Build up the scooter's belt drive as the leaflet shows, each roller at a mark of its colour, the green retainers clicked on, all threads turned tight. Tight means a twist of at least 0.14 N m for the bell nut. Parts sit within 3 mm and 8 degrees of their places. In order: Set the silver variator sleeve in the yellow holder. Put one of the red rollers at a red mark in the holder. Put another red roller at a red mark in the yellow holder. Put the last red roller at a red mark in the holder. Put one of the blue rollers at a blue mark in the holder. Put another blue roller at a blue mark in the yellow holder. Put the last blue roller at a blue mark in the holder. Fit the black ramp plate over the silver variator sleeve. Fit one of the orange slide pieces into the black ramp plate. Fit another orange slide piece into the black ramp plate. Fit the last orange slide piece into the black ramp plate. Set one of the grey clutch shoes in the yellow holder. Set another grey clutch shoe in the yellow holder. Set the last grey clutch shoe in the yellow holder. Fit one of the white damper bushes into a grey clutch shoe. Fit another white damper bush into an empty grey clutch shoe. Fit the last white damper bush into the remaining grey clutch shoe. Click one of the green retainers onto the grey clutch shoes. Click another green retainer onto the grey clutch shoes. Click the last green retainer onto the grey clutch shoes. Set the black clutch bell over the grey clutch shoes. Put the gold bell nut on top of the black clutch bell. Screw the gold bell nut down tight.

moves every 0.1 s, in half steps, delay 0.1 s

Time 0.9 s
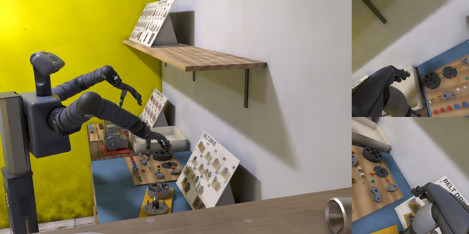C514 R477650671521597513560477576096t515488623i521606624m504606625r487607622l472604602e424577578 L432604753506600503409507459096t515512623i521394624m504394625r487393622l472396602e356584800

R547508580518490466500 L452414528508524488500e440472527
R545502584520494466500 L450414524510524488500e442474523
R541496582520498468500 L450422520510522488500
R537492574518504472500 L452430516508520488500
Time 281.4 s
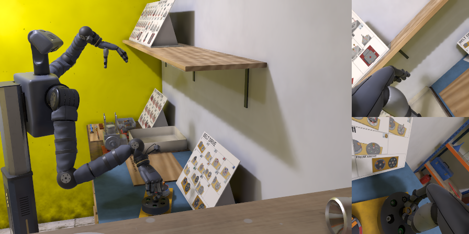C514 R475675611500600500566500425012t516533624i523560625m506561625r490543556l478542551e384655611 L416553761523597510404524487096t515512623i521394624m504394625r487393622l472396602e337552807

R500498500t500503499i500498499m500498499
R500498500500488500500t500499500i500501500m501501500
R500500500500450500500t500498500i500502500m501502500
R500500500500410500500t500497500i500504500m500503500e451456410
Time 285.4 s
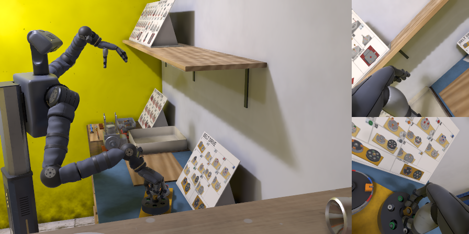C514 R475676611499600499600501504022t514527624i524564625m507565625r491540559l479540554e376638584 L415552760523597510404525487096t515512623i521394624m504394625r487393622l472396602e337552807

R502498500502394500500e525406420
R502498500502398498500m500501500r500500503l500499502
R502498500502398498500r500501503l500498503e558448467
R502498498502398500500t501500501i500501501r499501503
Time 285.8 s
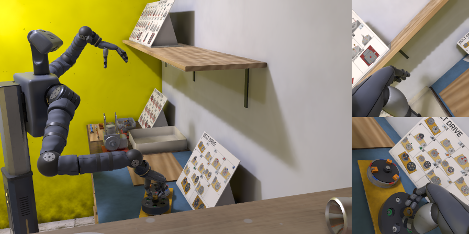C514 R475676611500600499568501573023t514527624i524565625m507566625r491540562l479539556e385621572 L416553761523597510404524487096t515512623i521394624m504394625r487393622l472396602e337552807

R502498500502396500500r499501503l500500502
R502498502502394500500r500500502l500500502
R502498502502392500500r500500502
R500498500500392500500
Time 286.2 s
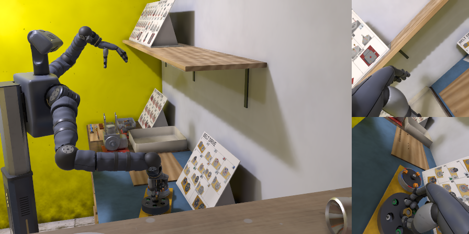C514 R475676611500600500495500600025t515527625i524566626m507567625r490540565l479539559e405615573 L416553761523597510404524487096t515512623i521394624m504394625r487393622l472396602e337552807

R500498500500392500500t500502500i500495500m500496501r500500501l500500501
R500498500500394500500
R502498498500434500500i500495500m500495500
R500500498500518500500t500505499i500499499m500499499
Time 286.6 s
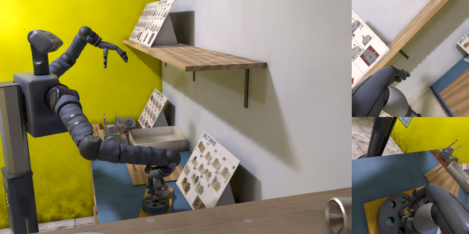C514 R476675611500600500432500574019t516528625i524562626m507563626r490540566l478539560e422609579 L416553761523597510404524487096t515512623i521394624m504394625r487393622l472396602e337552807

R498502500500584500500t500512497i499495498m499496498r500500498l501501498
R496500498500606500500t501517495i499492497m499494497r500500497
R496498498500608500500t502520494i499492498m499492497l501501497
R498498502500610500500t505520493i499492497m500494497r500500497e396530479
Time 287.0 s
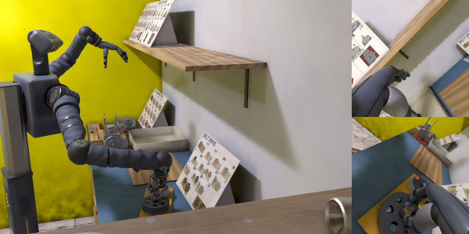C514 R476676610500600500496500600011t511533624i524560625m506558623r490540563l479540557e405614572 L416552760523597510404524487096t515512623i521394624m504394625r487393622l472396602e337552807

R498498502500610500500t507520493i498491497r500500497l500500498
R496498502500610498500r500500497l500500498e404526495
R496498504500608498500t508518494m500496498r500500497l500500498e406564525
R496498504500606498500t508517494l500501498e420584549
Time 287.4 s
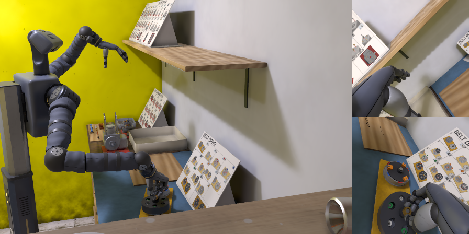C514 R476676610499600499570501572010t511534623i524560625m506558623r490540560l479540555e385623572 L416553760523597510404524487096t515512623i521394624m504394625r487393622l472396602e337552807

R498498504500606498500t508515495i498492497r500501497l500501498e441580559
R498498506500606498500t508514496m500496499l500501498
R500498506500608498500t507513496m500497499l500501498e483586588
R500498506500610500500t507513496i499491497r499501498l500501498
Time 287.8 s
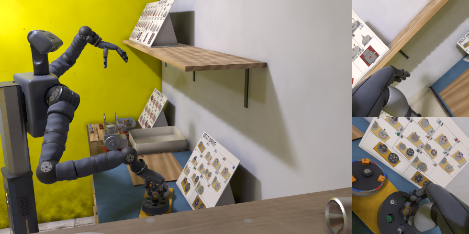C514 R475676610500600500600500500011t513534624i523561625m506558623r490541557l478541552e375640587 L416552760523597510404524487096t515512623i521394624m504394625r487393622l472396602e337552807

R500498506500610500500
R502498506500610498500
R502496506498592498500
R502496506498550500500
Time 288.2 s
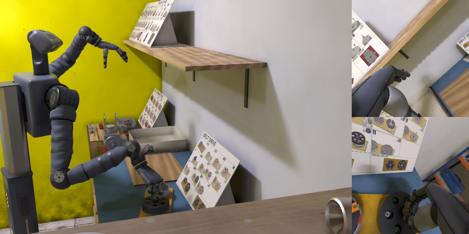C514 R475676610500600500572500430011t513534624i524561625m506558623r490542556l478542551e383654609 L416553761523597510404524487096t515512623i521394624m504394625r487393622l472396602e337552807

hold
hold
hold
Rt504508498i499495498m500498499r500501500
